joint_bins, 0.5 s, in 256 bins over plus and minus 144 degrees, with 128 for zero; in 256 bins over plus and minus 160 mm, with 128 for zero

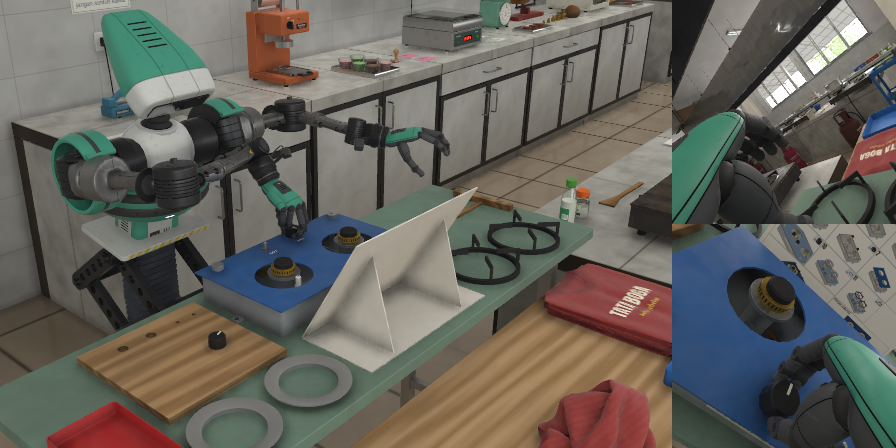R joints 108 -5 -93 108 60 -98 109, 359 169 90, 0 0 -100, 100 5 0, 26, tips 11 27 124, 24 69 125, 5 67 124, -10 43 56, -22 42 51. L joints 118 103 -103 122 14 -48 76, 545 514 226, 63 31 -71, -63 -33 -71, 73, tips 15 -3 125, 21 -91 126, 4 -91 125, -12 -91 122, -27 -91 108. Torso joints 187. Base. Camera 1598 -1089 872, -60 69 -40, 76 65 0

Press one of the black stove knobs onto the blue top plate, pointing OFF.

128 128 128 128 128 128 128 34 121 97 142 130 143 133 128 142 134 128 128 128 128 128 128 128 128 128 128 128 128 128 195 128 128 128 128 128 128 128 128 128 128 128 128 128 128 128 129 128 128 128
